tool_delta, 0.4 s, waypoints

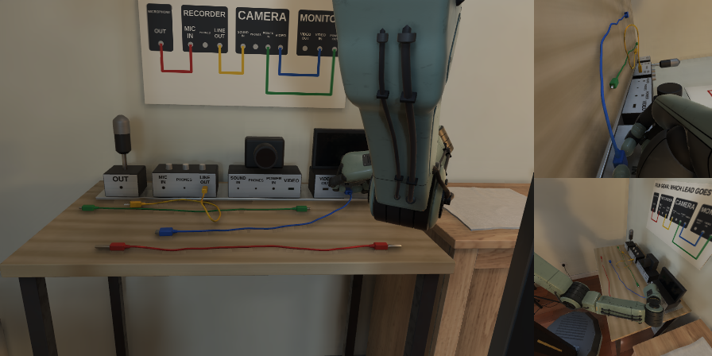R 226 327 962, -13 71 69, -99 -12 -7, 6, tips 22 38 128, 24 71 131, 8 54 76, -13 52 68. Base. Camera 1163, 1 30 95, 100 -3 0

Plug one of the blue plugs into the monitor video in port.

R500500500500500500499t500499500i500500500m500499501r500500500 B500500500
